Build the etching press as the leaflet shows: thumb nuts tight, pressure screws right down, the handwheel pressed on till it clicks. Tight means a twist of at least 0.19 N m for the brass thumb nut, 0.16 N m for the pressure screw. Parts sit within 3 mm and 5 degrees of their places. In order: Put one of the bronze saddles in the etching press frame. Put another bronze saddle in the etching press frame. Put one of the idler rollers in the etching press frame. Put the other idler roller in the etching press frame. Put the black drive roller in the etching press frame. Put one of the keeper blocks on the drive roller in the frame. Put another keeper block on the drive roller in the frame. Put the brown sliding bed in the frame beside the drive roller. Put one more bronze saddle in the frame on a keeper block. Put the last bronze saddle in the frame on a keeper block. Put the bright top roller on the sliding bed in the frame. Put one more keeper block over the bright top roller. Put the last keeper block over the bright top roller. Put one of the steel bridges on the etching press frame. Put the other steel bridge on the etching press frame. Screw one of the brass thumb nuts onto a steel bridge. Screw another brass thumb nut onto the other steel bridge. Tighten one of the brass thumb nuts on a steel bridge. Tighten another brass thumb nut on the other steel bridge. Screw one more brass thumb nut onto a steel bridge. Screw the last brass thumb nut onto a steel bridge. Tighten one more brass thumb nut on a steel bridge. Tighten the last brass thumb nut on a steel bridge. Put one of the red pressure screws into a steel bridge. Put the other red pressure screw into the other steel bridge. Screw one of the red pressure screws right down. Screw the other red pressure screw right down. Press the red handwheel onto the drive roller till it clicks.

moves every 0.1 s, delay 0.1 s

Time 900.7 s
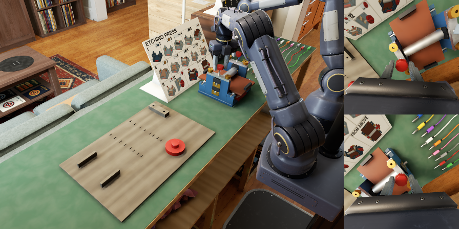C539 R584650548500600500588500547040e646563509 L557650515500600500588500547039e563574439

R500500499500443500500 L500500499500443500500
R500499499500442500500 L500500498500442500500
R500499499500444500500 L501499499500444501500
R501499499500443500500 L501499499500443501500
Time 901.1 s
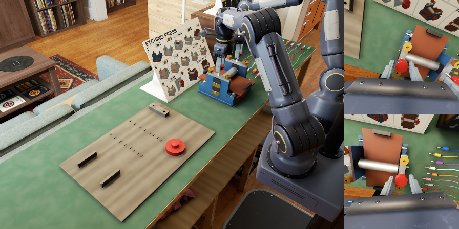C539 R584650548500600500524500597040e648564512 L557650515500600500524500597039e568572440

R501499498500442500500 L500499499500443500500
R500499498500443500500 L500499498500444500500
R500500498500443500500 L500499498500443500500
R500500499500443501500 L501500499501442500500
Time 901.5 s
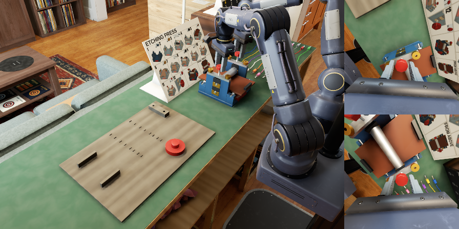C539 R584650548500600500443500582040e650565515 L557650515500600499443501582039e575571442

R500499499500443501500 L500500499501443500500
R500499499500443500500 L500499498500443500500
R500499499501448500460 L500499498500448500460
R501499499501467500500 L501499499500467500500
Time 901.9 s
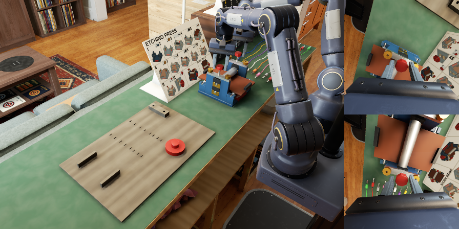C539 R584650548500600500401500513040e652567518 L557650515500600500401500514039e581570444

R501499498500488500500 L501499499500488500500
R500499498 L500499499
hold
hold
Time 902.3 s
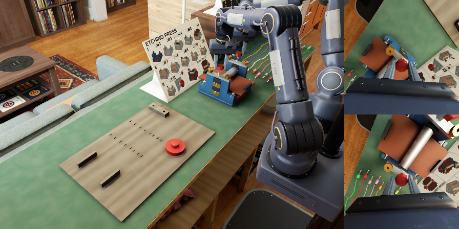C539 R584650548500600500400500503032e653567519 L557650515500600500400501503032e582570444

R501499499500504500500 L500499499500504501500
R501499499500524500500 L500499499500524501500e490500498
R501499499500545500500 L500499499500545500500
R501499499500555500500 L500499499501555500500
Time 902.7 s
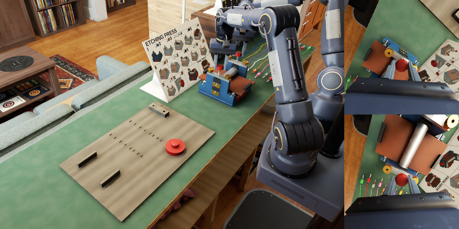C539 R584650548500600500407500536032e652566517 L557650515500600499407500536032e578570443

R501499499500556500500 L500499499501556500500
R501499499500558499500 L500499499500557500500
R501499499500558499500 L500499499500558500500
R501499499500557500500 L500499499501557500500
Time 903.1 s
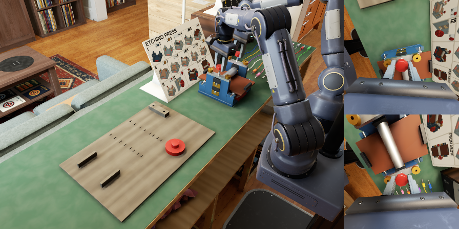C539 R584650548499600500464500593032e650565514 L557650515500600499464500593032e572571441

R501499499500558500500 L500499499500558500500
R501499499500557499500 L500499499500556500500
R501499499500558499500 L500499499500557500500
R501499499500557500500 L500499499500557500500
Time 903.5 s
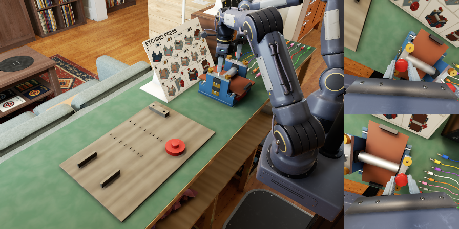C539 R584650548500600500546500589032e647563511 L557650515500600500546500589032e567572440

R501499499500558500500 L500499499500558500500
R501499499500558500500 L500499499500558500500
R501499499500557500500 L500499499500557500500
R501499499500557500500 L500499499500557500500
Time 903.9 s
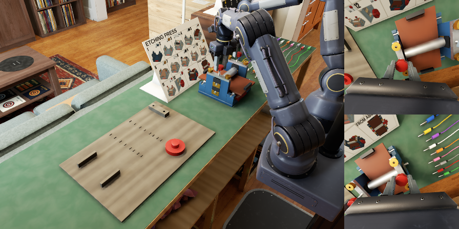C539 R584650548500600500597500524032e645562508 L557650516500600500597500524032e561574439

R501499499500557500500 L500499499500557500500
R501499499500557500500 L500499499500557500500e484510499
R501499499500557500500 L500499499500557500500
R501499499500557500500 L500499499500556500500
